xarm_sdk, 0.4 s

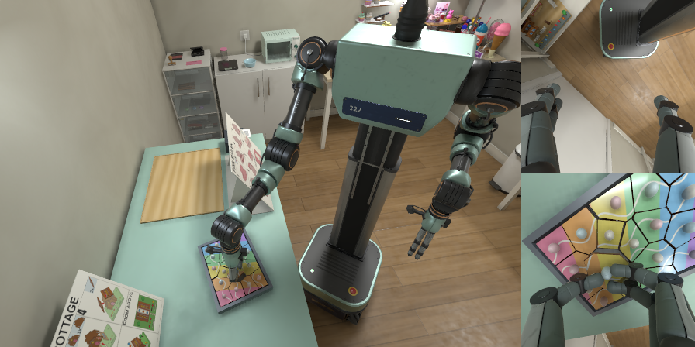R 579 -260 57, 0 0 -100, -89 -46 1, 5, tips 0 -14 129, 12 11 131, -12 6 129. L 174 244 85, 0 -3 -100, -100 7 0, 126, tips 0 75 145, 12 -74 147, -12 -74 147. Base. Camera 891 80 930, -60 -41 -69, -52 85 -5
right.set_servo_cartesian([579.0, -260.2, 56.6, 179.7, 0.0, -62.6])
right.set_gripper_position(32)
right.move_thumb(0.0, -13.8, 129.2)
right.move_index(11.5, 10.6, 131.2)
right.move_middle(-11.5, 5.6, 128.9)
left.set_servo_cartesian([173.6, 243.8, 84.6, 179.9, -1.9, -93.9])
left.set_gripper_position(850)
left.move_thumb(0.0, 75.1, 145.4)
left.move_index(11.5, -74.1, 146.5)
left.move_middle(-11.5, -74.1, 146.5)
base.move(0.0, 0.0, 0.0)

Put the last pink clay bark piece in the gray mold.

right.set_servo_cartesian([577.5, -257.1, 54.8, 179.8, 0.5, -63.0])
right.set_gripper_position(0)
right.move_thumb(0.0, -11.2, 127.0)
right.move_index(11.5, 5.4, 128.8)
right.move_middle(-11.5, 5.7, 128.9)
left.set_servo_cartesian([173.8, 243.3, 84.6, 179.9, -1.8, -93.9])
